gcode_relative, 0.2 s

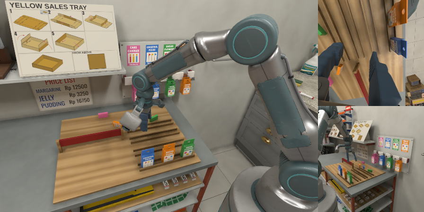R 530 273 955, 0 -2 -100, -77 63 -1, 68. Base. Camera -17 554 1507, 69 -44 -57, -50 -87 7

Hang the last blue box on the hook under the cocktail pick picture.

G91 G1 X-32.2 Y17.6 Z-1.0 A2.1 B-2.0 C-16.1 S67.9
